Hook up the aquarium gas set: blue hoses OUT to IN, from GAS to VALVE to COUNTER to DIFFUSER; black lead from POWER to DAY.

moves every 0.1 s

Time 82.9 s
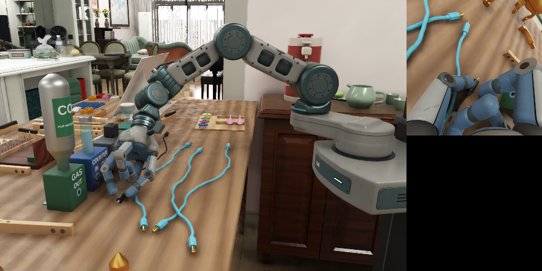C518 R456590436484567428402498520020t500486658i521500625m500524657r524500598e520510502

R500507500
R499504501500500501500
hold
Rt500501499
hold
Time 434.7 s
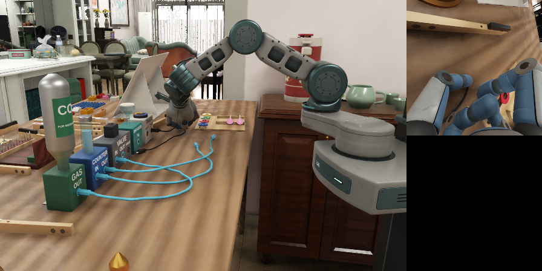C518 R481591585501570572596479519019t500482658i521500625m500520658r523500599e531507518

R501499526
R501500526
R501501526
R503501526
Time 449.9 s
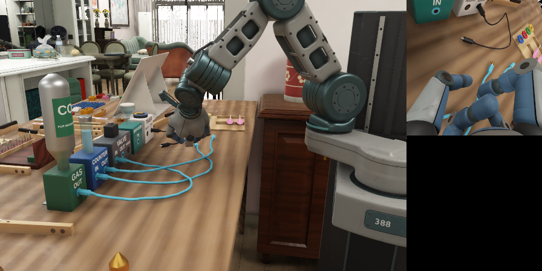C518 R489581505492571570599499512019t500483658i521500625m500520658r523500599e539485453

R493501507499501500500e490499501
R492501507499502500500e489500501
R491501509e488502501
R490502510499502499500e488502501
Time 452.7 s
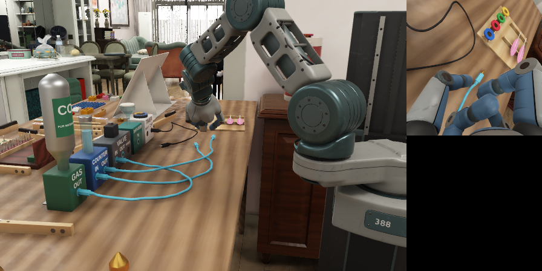C518 R504580541509572569599501486019t500483658i521500625m500520658r523500599e528491450

R514498504e505501499
R510499503501501500500e505501497
R507499502e504501497
R504500501
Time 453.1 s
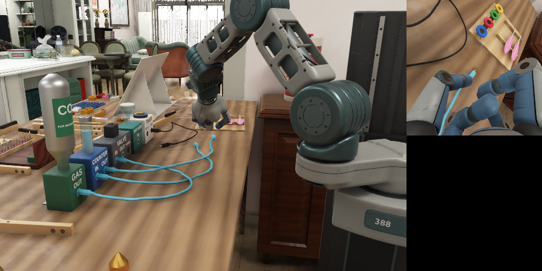C518 R508579542510571569599500485019t500483658i521500625m500520658r523500599e530491449

hold
hold
hold
R500501501
R500503502
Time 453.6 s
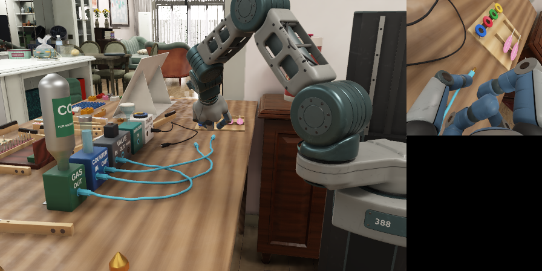C518 R509580543510571569599500485019t500483658i521500625m500520658r523500599e530491449

R500507505
R500510508500501500500
R500514511
R501517512
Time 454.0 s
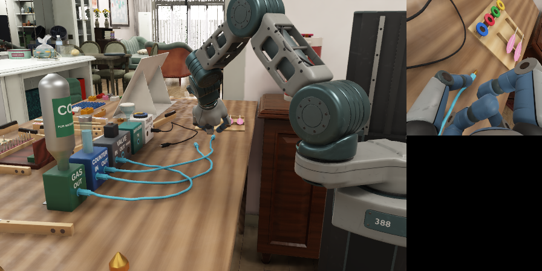C518 R509585546511571569599500484019t500483658i521500625m500520658r523500599e529494453

R501517511
R501514509500500500500
R500511505
R500507503
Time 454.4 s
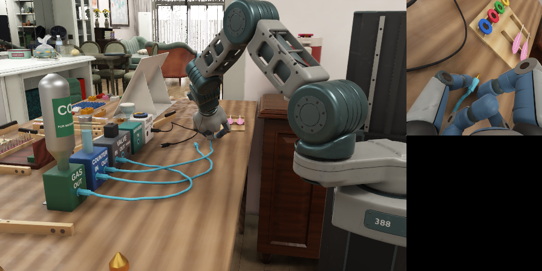C518 R509590549511572569599500484019t500483658i521500625m500520658r523500599e527498457

R500504501
R500502500
hold
hold
hold
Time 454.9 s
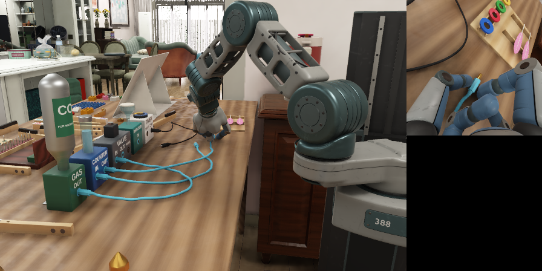C518 R509591550511571569599500484019t500483658i521500625m500520658r523500599e527499458

Rt500504500m500494500
hold
Rm500494500
Rm500497500
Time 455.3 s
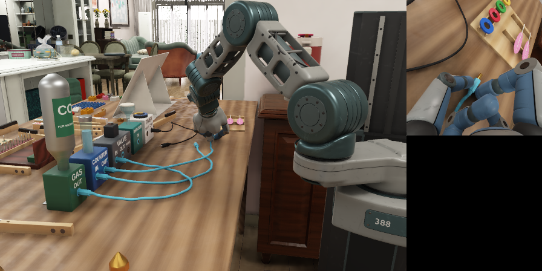C518 R509591550511571569599500484010t500486658i521500625m500515658r523500599e527499458

hold
Rm500497499
Rt500501499m500496498
Rm500495498
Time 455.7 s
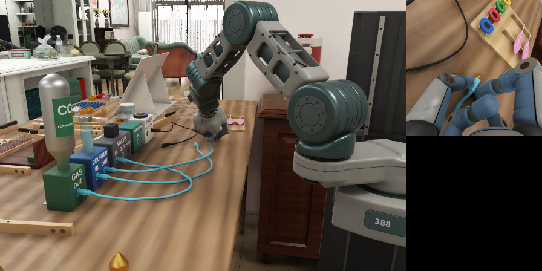C518 R509591550511571569599500484009t500486658i521500625m500514658r523500599e527499458

Rt500502498
Rm500496498
Rt500503499m500497498
hold
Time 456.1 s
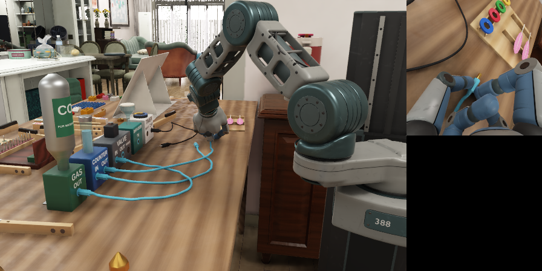C518 R509591550511571569599500484008t500486657i521500625m500513657r523500599e527499458

hold
R502500498500501500500
R505500496
R510500491500502499500
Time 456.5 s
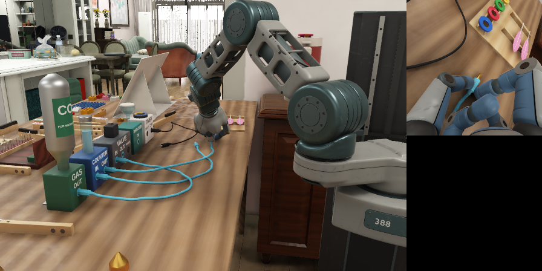C518 R510591548512571569599500483007t500487657i521500625m500513657r523500599e527498457

R515500486500503499500
R519500481500504500500
R522500478500505500500
R523500476500506500500
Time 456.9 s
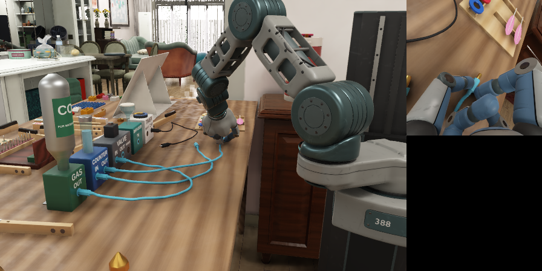C518 R519591540516571568597500477007t500487657i521500625m500513657r523500599e529495453

R523501474500505500500
R522501473500505500500
R521500473500505499500
R518500474499505499500t500499501m500502501
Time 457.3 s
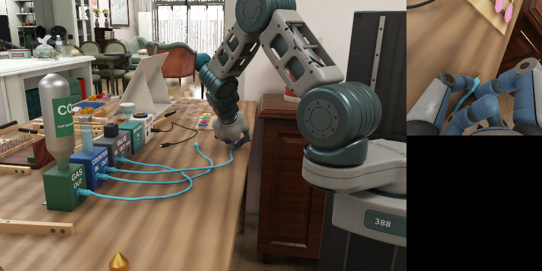C518 R528591529521571567596500470007t500487657i521500625m500513657r523500599e533492446

R516500475499504500500m500502502
R514501476500503500500t500499501m500503502
R510501478
R507500482t500501499m500499500
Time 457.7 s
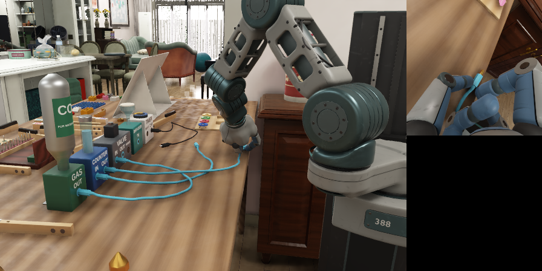C518 R533591519523571567595500467011t500485658i521500625m500516659r523500599e535490439

R505500486m500498499
R503500491
R501500494
hold
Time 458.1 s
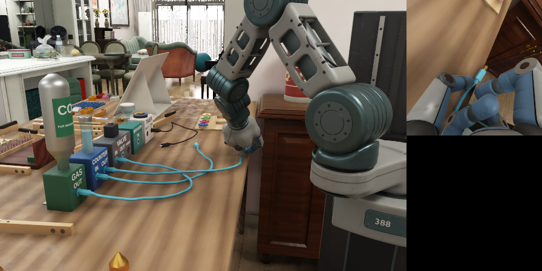C518 R534591516523571566594500467009t500486657i521500625m500514658r523500599e536489436

hold
hold
Rt500493500
Rt500489500
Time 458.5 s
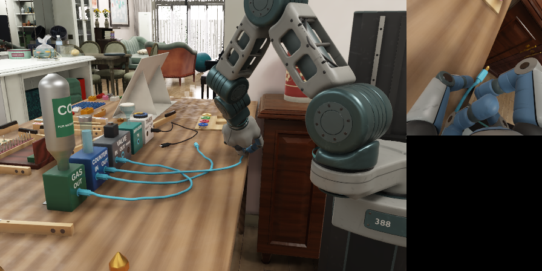C518 R534591516523571566594500467012t500482657i521500625m500514658r523500599e536488436

R500500500500499500500t500491500
hold
hold
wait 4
R501500501500501501500
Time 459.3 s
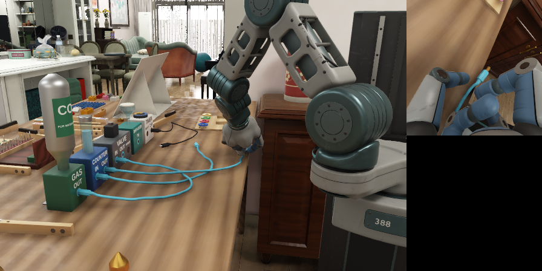C518 R534591516523571567595500468019t500476657i521500625m500514658r523500599e536488436

R502500501501502504500
R504500502503503508500
R505500502504504512500
R506501504505504514500
